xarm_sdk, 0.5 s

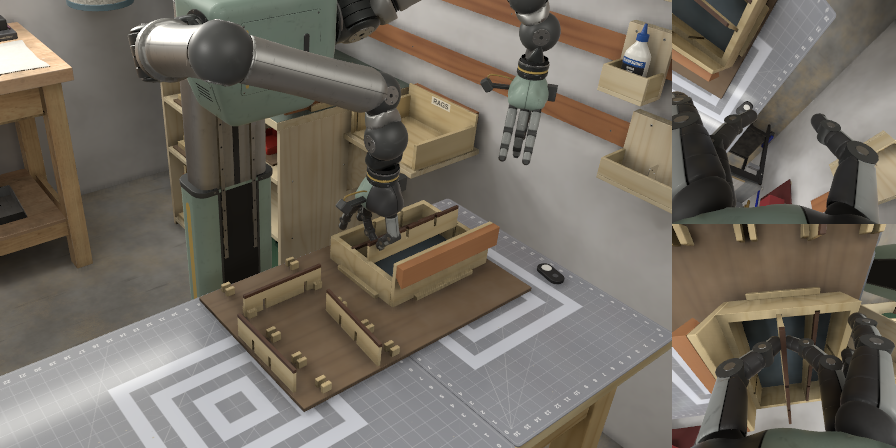R 486 -15 106, -9 8 -99, -100 0 9, 0, tips 0 -11 144, 23 78 145, 0 6 146, -23 78 145. L 515 340 230, 0 1 -100, -55 84 0, 63, tips 0 42 145, 23 -100 131, 0 -39 147, -23 -103 129. Base. Camera 1341 -826 890, -65 54 -54, 62 79 4
right.set_servo_cartesian([485.7, -15.4, 105.5, 174.7, 4.6, -90.3])
right.set_gripper_position(0)
right.move_thumb(0.0, -10.6, 144.0)
right.move_index(23.0, 78.0, 145.3)
right.move_middle(0.0, 6.4, 146.2)
right.move_ring(-23.0, 78.5, 145.0)
left.set_servo_cartesian([515.0, 340.5, 230.0, 179.8, 0.3, -146.6])
left.set_gripper_position(426)
left.move_thumb(0.0, 41.6, 145.1)
left.move_index(23.0, -100.5, 131.1)
left.move_middle(0.0, -39.3, 146.7)
left.move_ring(-23.0, -102.6, 129.1)
base.move(0.0, 0.0, 0.0)

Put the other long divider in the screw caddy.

right.set_servo_cartesian([485.5, -15.6, 100.6, 174.7, 4.7, -90.3])
right.move_thumb(0.0, 10.0, 133.3)
right.move_index(23.0, 77.6, 145.5)
right.move_middle(0.0, -26.6, 124.2)
right.move_ring(-23.0, 77.5, 145.0)
left.set_servo_cartesian([515.0, 340.6, 229.8, 179.7, 0.3, -146.6])
left.set_gripper_position(430)
left.move_thumb(0.0, 42.4, 145.1)
left.move_index(23.0, -103.2, 128.5)
left.move_middle(0.0, -39.2, 146.7)
left.move_ring(-23.0, -102.6, 129.5)
base.move(0.0, -0.2, 0.0)
